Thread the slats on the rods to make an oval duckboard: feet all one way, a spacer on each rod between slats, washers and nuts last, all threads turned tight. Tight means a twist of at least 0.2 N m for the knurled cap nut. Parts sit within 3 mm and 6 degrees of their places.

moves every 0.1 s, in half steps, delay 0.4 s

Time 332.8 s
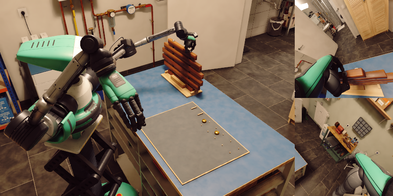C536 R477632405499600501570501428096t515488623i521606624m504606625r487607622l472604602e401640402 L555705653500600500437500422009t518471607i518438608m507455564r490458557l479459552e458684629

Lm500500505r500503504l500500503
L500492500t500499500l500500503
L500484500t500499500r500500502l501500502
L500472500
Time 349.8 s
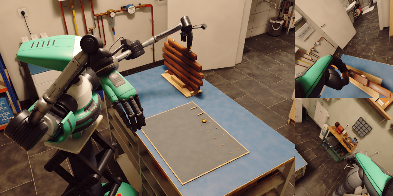C536 R477632405499600501570501428096t515488623i521606624m504606625r487607622l472604602e401640402 L554696651500600499485500401019t515470624i523436625m506436625r490457556l478458551e472681618

L496512504
L499510501
L500508500
L500506500
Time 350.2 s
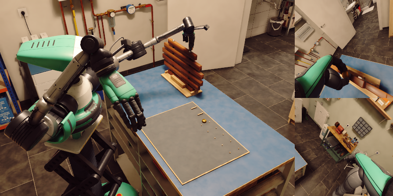C536 R477632405499600501570501428096t515488623i521606624m504606625r487607622l472604602e401640402 L555698651500600500485500401019t515470624i523436625m506436625r490457556l478458551e473682618

hold
L500500500
hold
hold
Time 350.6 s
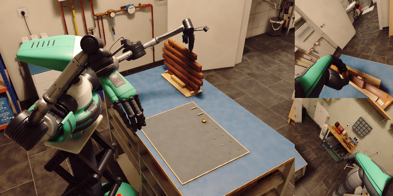C536 R478632405499600501570501428096t515488623i521606624m504606625r487607622l472604602e401640402 L555700651500600500485500401019t515470624i523436625m506436625r490457556l478458551e472683618

hold
hold
L500500500
L500502500
hold
L500500500
hold
L500502500
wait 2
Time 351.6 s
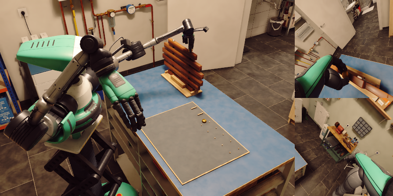C536 R477632405499600501570501428096t515488623i521606624m504606625r487607622l472604602e401640402 L555700651501600500485500401019t515470624i523436625m506436625r490457556l478458551e472683618

hold
hold
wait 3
L500502500501546501500
L500504500500592503500
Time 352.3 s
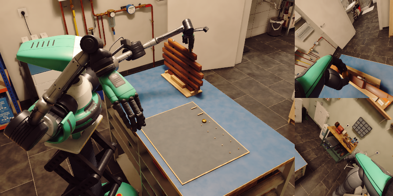C536 R477632405499600501570501428096t515488623i521606624m504606625r487607622l472604602e401640402 L555700651501600500485500401019t515470624i523436625m506436625r490457556l478458551e472683618

L497504500500614503500
L499504499499616501500
L499504499500616500500t500491497m500503499
L500504500500616500500
L501504501500614500500i500505499
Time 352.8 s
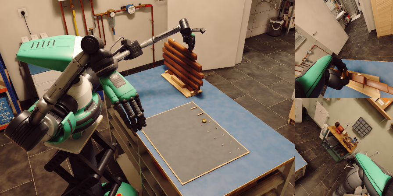C536 R478632405499600501570501428096t515488623i521606624m504606625r487607622l472604602e401640402 L555700652500600500447500415018t515470624i523436625m506437625r490457556l478458551e461684627

L504502504500606500500t500493498i500504499m500502499
L504502501501570499500t500497500i500501500m500501500
L501502499500522500500t500501500i499500500m500499500
L499502499500464500500t500501500i499498500
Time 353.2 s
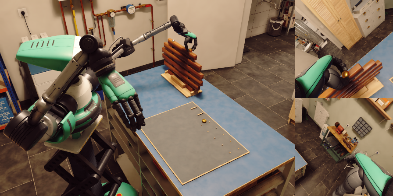C536 R477632405499600501570501428096t515488623i521606624m504606625r487607622l472604602e401640402 L555700651499600500402499481018t515470624i523436625m506437625r490457556l478458551e457683629

L500502497499420499500t500501500i500498500m500498500
L499502496499398499500t500501500i500497500m500497500
L500500494499390499500t500502500
L503498497500388497500
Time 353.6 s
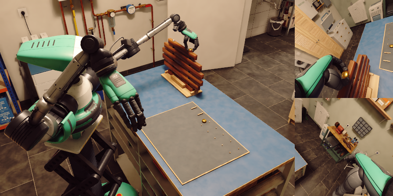C536 R478632405499600501570501428096t515488623i521606624m504606625r487607622l472604602e401640402 L555700651499600500401499517021t515471624i523436625m506436625r490457556l478458551e461683627

L504498499500386497500t500498500i500502500m500501500r500503507l501502506e549504473
L503496500500386497500i500501500m501500500r500503510l501503509
L501494501499388499500t500493499i500503500m500502500r500502507l501502506
L500496500500424500500t500497500i500504500m500503501r500500504l500500503
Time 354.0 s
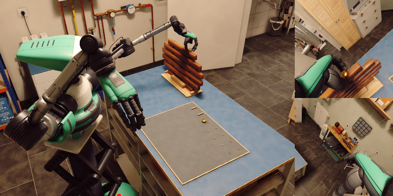C536 R477632405499600501570501428096t515488623i521606624m504606625r487607622l472604602e401640402 L555700651500600499415499447026t515473624i523433625m506433625r490457556l478458551e457684629

L500498497501472501500t500501500m500504500l500500501
L499500499500532503500t501498499i500501499m500501499
L497502500500580503500t501492498i500502499m500502498r500500498l500500499
L496502499500606503500t501491498i500503499r500500497l501500497
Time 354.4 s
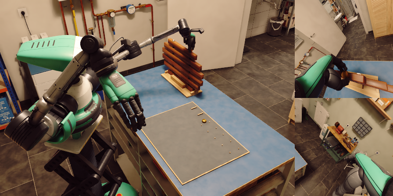C536 R478632405499600501570501428096t515488623i521606624m504606625r487607622l472604602e401640402 L555700651501600499477499403021t515470624i523434626m506434625r490460564l479461558e471684619

L496500499500614503500t500492498i500504499m500504499
L497500500499614501500t498493498r500500497l501499497
L501500501500614500500i499504499m500505499r500500497
L501500504499612499500l500500498
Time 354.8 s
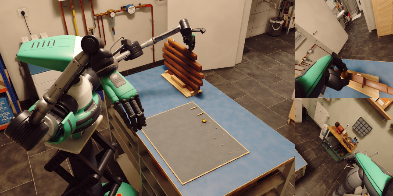C536 R478632405499600501570501428096t515488623i521606624m504606625r487607622l472604602e401640402 L555700651500600500449500414019t516469624i524436625m506434625r490460565l478461559e462684626

L501498504499608499500m500504499r500500498l500500498e542494477
L500498503499576499500t499497499i500501499m500502499r500500499l500500499
L501498501t501500500i501500500m500499500r500500501l500500501
L500500500500476500500t500501500i500499500
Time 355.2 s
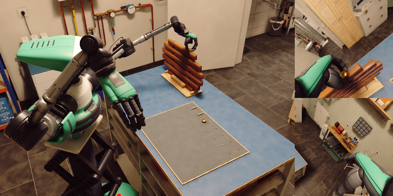C536 R477632405499600501570501428096t515488623i521606624m504606625r487607622l472604602e401640402 L555700651499600501403499478017t516468624i524437625m506435625r490460561l479460555e457683629

L497500497500428500500t500502500i500498500m500498500
L496502496499400499500i500497500m500498500
L499500496497390497500t500501500m500498500
L503500497499386499500m500500499
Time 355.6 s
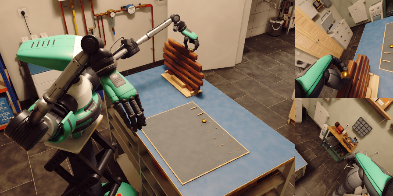C536 R478632405499600501570501428096t515488623i521606624m504606625r487607622l472604602e401640402 L555700651500600500402500519019t517469624i524437625m506434625r490460560l479460555e461682627

L506498500500386497500t499501500i500499500m501500500r500500503l500500502
L506496500500386497500t499498500i500504500m500504500r500500505l500500504e568508457
L503496500499386499500
L501494499500416500500t500501500m500504500
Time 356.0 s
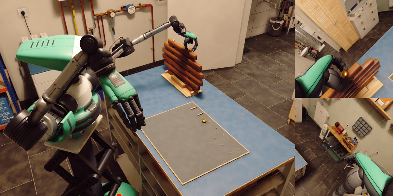C536 R477632405499600501570501428096t515488623i521606624m504606625r487607622l472604602e401640402 L555700651500600499413500451024t516471624i524433625m506431625r490460561l479461555e457683630

L500498497t500498500i499499500m500499500
L497502500500520503500t500494499i499501500m500502499r500500499l501500499
L497502500500572503500t501492498i499502499r500500497l501500497
L494502500500602503500t500495498i500502499
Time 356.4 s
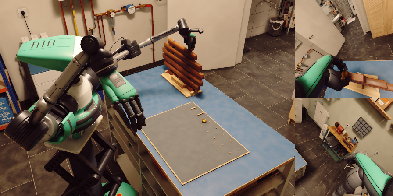C536 R478632405499600501570501428096t515488623i521606624m504606625r487607622l472604602e401640402 L555700651501600499474500403021t515471624i524436625m506435625r490460566l478461559e471684620

L494502500500614503500t499495498m500503499r500500497
L497500500499616501500t499494498i500502499r500500497l500500498
L499500501500614500500i499503500l500500498
L500500503500612500500t498494499m500504499r500500497l500499498
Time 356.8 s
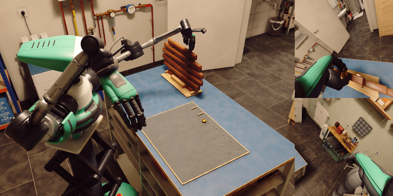C536 R478632405499600501570501428096t515488623i521606624m504606625r487607622l472604602e401640402 L556700651500600500452500412018t516469624i523437625m506434625r490460564l479460557e463684626

L500496506500610500500r500500497l500499498e538494481
L501498504499586499500t498493499i500504499l500499498
L503498503499546499500m500505499r500499498l500499498
hold
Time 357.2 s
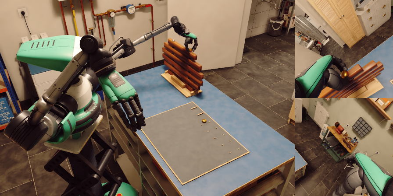C536 R477632405499600501570501428096t515488623i521606624m504606625r487607622l472604602e401640402 L555700651499600500404499473018t517468623i523436625m506434625r490460561l479460555e456683630

hold
Lt499492498i499504499r499499499l500499499
hold
hold
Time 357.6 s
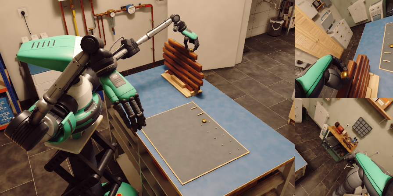C536 R478632405499600501570501428096t515488623i521606624m504606625r487607622l472604602e401640402 L555700651499600500403499522018t516468624i524437625m506435625r490459558l478459552e463682625

L500500500500498500500t499496499i500502499m500503499
L499500499500490500500t500501500i501500500m500501500r501500500l500501500
L499500499499454499500i500499500m500499500
L499502499499416499500t500501500i500498500m500498500
L497502497499396499500t500502500i500497500m500497500
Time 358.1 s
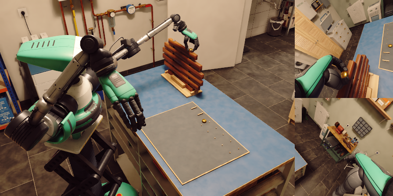C536 R478632405499600501570501428096t515488623i521606624m504606625r487607622l472604602e401640402 L555700651499600500403500522018t516468624i524437625m506435625r490458557l478458551e463682625

L500500497499390499500t500502500i500497500m500497500
L503498497500388497500i500497500
L506498497500386497500t499498500i499501500m500503500r499501509l501502508
L503496500499386499500t500497500i500504500m500506500e573504451
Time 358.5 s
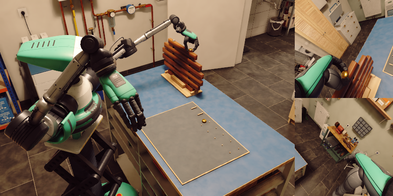C536 R477632406499600501570501428096t515488623i521606624m504606625r487607622l472604602e401640402 L555700651499600500402499482022t516471624i524435625m506433626r491458557l478459551e455683630

L501496501499392499500
L501496499500428500500i500499500m500501499
L500500497501476501500t501493499i499500500m500501499r500500499
L499500499500538503500t501489497i499502499m500503498r500500497l500500497
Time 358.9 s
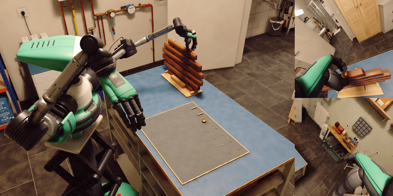C536 R477632405499600501570501428096t515488623i521606624m504606625r487607622l472604602e401640402 L555701651501600499445500417023t515471624i524433625m506432626r490460562l479460555e464684625

L497502500500584503500t501491497m500504498l501500497
L497502500500608503500i500505499m500506498r500500497
L497502500500614503500t499492498m500506498r500500497l501499498
L499502499499616501500l501500498
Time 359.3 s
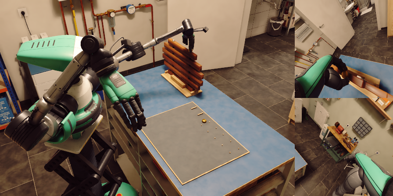C536 R478632405499600501570501428096t515488623i521606624m504606625r487607622l472604602e401640402 L555700651501600500479500402020t515469624i523435625m506434625r490459565l479461559e469684621

L500500500500614500500r500500497l500500498
L501500501499612499500i499503499l500500498
L501498504500606500500t500492498m500504499
L503498503499572499500t500497499i500501500m500502500
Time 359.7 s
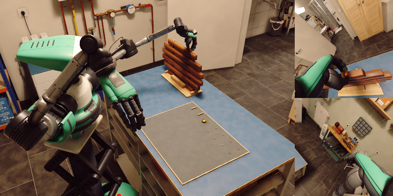C536 R477632405499600501570501428096t515488623i521606624m504606625r487607622l472604602e401640402 L555700651499600500418499443018t516469624i524436625m507435625r490460561l479460555e456683630

L503500500499528499500t500501500i501500500m500499500r500500501l500500501
L500500497500470500500t500501500i500499500
L497502497500422500500t500501500i500498500m500498500
L499502496499398499500t500502500i500497500m500497500
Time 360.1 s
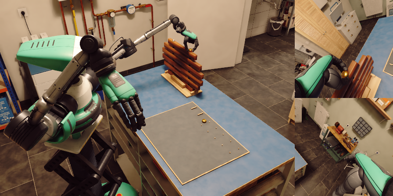C536 R477632405499600501570501428096t515488623i521606624m504606625r487607622l472604602e401640402 L555700651499600500401499515018t516469624i524436625m507435625r490460559l479460553e463683626

L500500497500390497500
L503498497500388497500e518502493
L504498499500386497500t499499500m500501500r500500506l501501505
L504496499499386499500t499496500i500504500m500505500
